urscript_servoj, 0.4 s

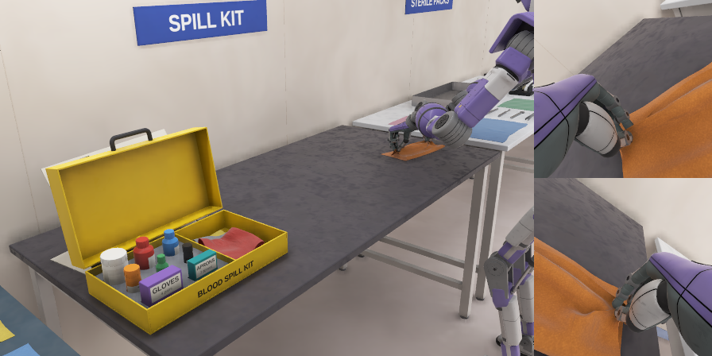R joints 68 40 -87 109 6 -74 91, 481 -118 30, 14 -2 -99, 98 -14 14, 0, tips 16 47 121, 24 57 125, 4 55 124, -10 43 56. L joints 47 31 -54 101 7 -61 51, 516 86 31, 14 -2 -99, -98 14 -14, 0, tips 16 -43 122, 23 -57 125, 6 -55 124, -10 -43 56. Torso joints 483. Base. Camera -469 1860 649, 66 -67 -35, -72 -69 -4
servoj([1.1826, 0.7020, -1.5124, 1.8949, 0.1035, -1.2963, 1.5879]) # right
rq_move(255) # right
set_thumb([0.016, 0.047, 0.121]) # right
set_index([0.024, 0.057, 0.125]) # right
set_middle([0.004, 0.055, 0.124]) # right
set_ring([-0.010, 0.043, 0.056]) # right
servoj([0.8234, 0.5401, -0.9358, 1.7622, 0.1242, -1.0688, 0.8860]) # left
rq_move(255) # left
set_thumb([0.016, -0.043, 0.122]) # left
set_index([0.023, -0.057, 0.125]) # left
set_middle([0.006, -0.055, 0.124]) # left
set_ring([-0.010, -0.043, 0.056]) # left
set_torso([0.483])
set_base([0.000, 0.000, 0.0000])

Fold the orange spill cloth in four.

servoj([1.1824, 0.7030, -1.5517, 1.9012, 0.0137, -1.3030, 1.6429]) # right
set_thumb([0.019, 0.066, 0.111]) # right
set_index([0.022, 0.045, 0.120]) # right
set_middle([0.005, 0.044, 0.118]) # right
servoj([0.7888, 0.5408, -0.9295, 1.7752, 0.0360, -1.0323, 0.9256]) # left
set_thumb([0.019, -0.064, 0.111]) # left
set_index([0.021, -0.045, 0.120]) # left
set_middle([0.005, -0.044, 0.118]) # left
set_ring([-0.010, -0.042, 0.056]) # left
